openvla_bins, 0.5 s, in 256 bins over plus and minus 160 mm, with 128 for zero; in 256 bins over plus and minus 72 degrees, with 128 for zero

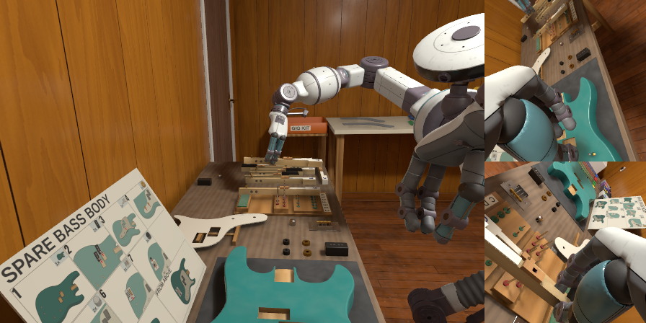R 107 -14 1277, -29 91 29, -12 26 -96, 7, tips 22 43 153, 34 70 155, 9 71 154. L 266 87 476, -25 97 8, 21 13 -97, 20, tips 21 -38 153, 34 -78 154, 9 -78 155. Base. Camera 490, -4 -96 -28

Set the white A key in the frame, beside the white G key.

117 162 98 126 131 125 0 128 128 128 128 128 128 128 128 128 128 128 128 128 128 128 43 128 128 128 128 128 128 128 128 128 128 128 128
